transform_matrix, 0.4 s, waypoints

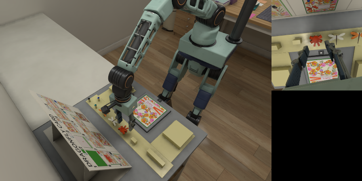R 648 -34 69, -1 0 -100, 5 -100 0, 54. Base. Camera 967 293 778, -52 -43 -74, -64 77 0
matrix: 0.999 0.047 -0.008 0.648 0.047 -0.999 0.003 -0.034 -0.008 -0.004 -1.000 0.069; gripper: 0.054
base: 0.000 0.000 0.000

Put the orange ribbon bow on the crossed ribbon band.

matrix: 0.993 -0.114 0.000 0.668 -0.114 -0.993 0.000 -0.034 0.000 0.000 -1.000 0.070
